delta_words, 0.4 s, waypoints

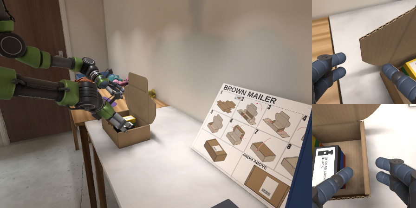R -134 341 729, 56 75 35, 52 0 -85, 32, tips 0 -24 145, 12 25 146, -12 25 146. L -196 291 1021, 76 63 16, 12 10 -99, 51, tips 0 35 145, 12 -34 147, -12 -34 147. Base. Camera 1222, 0 32 95, 100 1 0

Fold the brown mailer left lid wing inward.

R near 1 tipaway 0 open 2t500498501i500501501m500500501 L right 0 tipaway 0 open 1t500500500i500500500m500500500 B500500500
